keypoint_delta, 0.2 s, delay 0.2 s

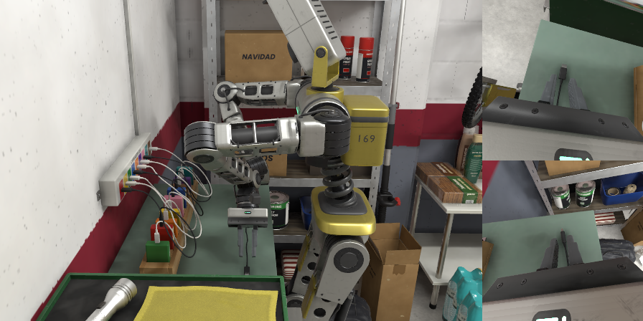R 34 661 1481, -8 64 76, 99 -1 11, 18. L 18 661 1027, -2 77 -64, -100 0 2, 24. Base. Camera 703, 0 35 93, 100 0 0

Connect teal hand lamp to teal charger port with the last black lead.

R497526523500500500500500500 L499526476500500500500501500
